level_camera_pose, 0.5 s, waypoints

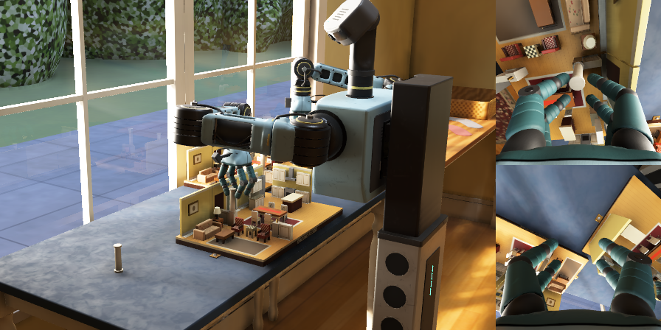R 177 471 2076, -1 100 0, -4 0 -100, 57, tips 19 -36 131, 19 37 131, -19 36 131, -19 -36 131. L -23 566 1768, 2 100 -2, -73 3 68, 24, tips 18 20 131, 19 -20 131, -19 -20 131, -19 20 131. Base. Camera 671, 0 27 96, 100 -1 0
R544618769499600500496500400057t500500500i500500500m500500500r500500500 L494642692502600498427503568024t500500500i500500500m500500500r500500500 B500500500

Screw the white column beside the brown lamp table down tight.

L490642693503600500400503492009t500491500i500505499m500510500r500490500
